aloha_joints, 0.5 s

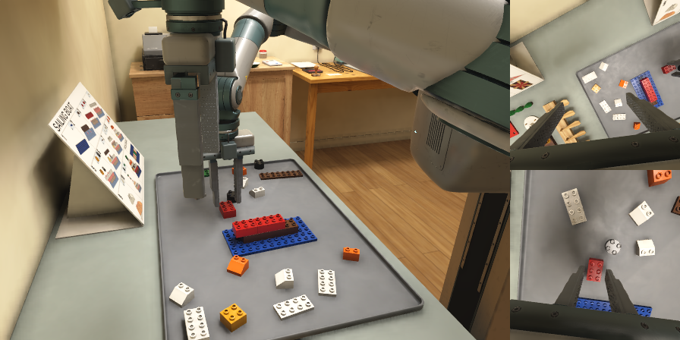R joints 111 9 -122 95 -70 61 145, 585 8 844, 0 0 -100, -94 -35 0, 43. L joints 119 53 -96 97 109 -105 46, 573 350 1092, 0 0 -100, 0 -100 0, 128. Torso joints 607. Camera 487 804 1295, 3 -91 -42, -100 -4 0
[2.071, 0.919, -1.668, 1.698, 1.909, -1.827, 0.807, 1.00, 1.930, 0.153, -2.126, 1.664, -1.217, 1.069, 2.528, 0.33, 0.607]

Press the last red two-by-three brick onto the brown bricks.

[2.071, 0.919, -1.668, 1.698, 1.909, -1.827, 0.808, 1.00, 1.895, 0.144, -2.148, 1.660, -1.252, 1.037, 2.545, 0.33, 0.607]
